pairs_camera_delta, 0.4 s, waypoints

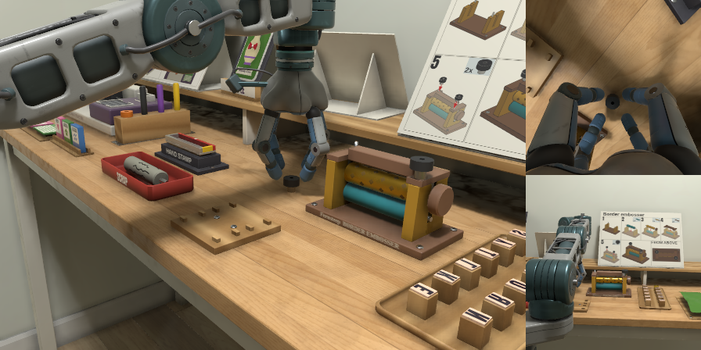R 49 -15 786, 0 95 32, 79 -19 58, 48, tips 0 -34 157, 34 0 158, 0 33 157, -33 0 158. Base. Camera 280, 1 -95 -32

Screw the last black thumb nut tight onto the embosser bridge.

position x=+0 y=+18 z=+6 rotation rx=+0.1 ry=-0.1 rz=+0.1 grip=-1 index index_x=+0 index_y=+0 index_z=+0 middle middle_x=+0 middle_y=+0 middle_z=+0 ring ring_x=+0 ring_y=+0 ring_z=+0 | base forward=+0 left=+0 turn_left=+0.0
